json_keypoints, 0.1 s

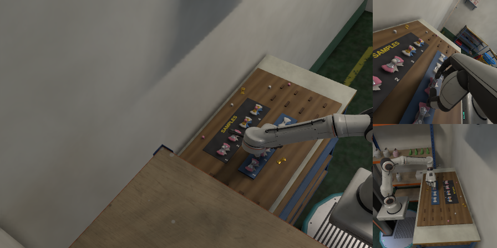R 538 144 884, 5 -2 -100, 2 -100 2, 21, tips 24 37 155, 24 95 157, 9 64 89, -14 61 80, -31 59 72. Base. Camera 72 996 2332, 45 -42 -79, -78 -62 -12
{"arm": {"points": [531.4, 145.9, 1004.3, 537.1, 164.2, 884.1, 537.9, 123.4, 884.8], "thumb": [23.9, 37.3, 154.6], "index": [24.3, 94.8, 156.6], "middle": [9.3, 63.8, 89.3], "ring": [-14.3, 60.7, 79.7], "little": [-31.2, 59.1, 72.4]}, "base": [0.0, 0.0, 0.000]}

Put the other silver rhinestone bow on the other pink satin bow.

{"arm": {"points": [531.3, 145.5, 1004.0, 537.3, 156.5, 884.0, 537.8, 131.0, 884.4], "thumb": [23.9, 40.3, 153.6], "index": [24.3, 91.8, 155.6], "middle": [9.3, 64.1, 89.6], "ring": [-14.4, 60.9, 80.0], "little": [-30.4, 58.6, 73.4]}}
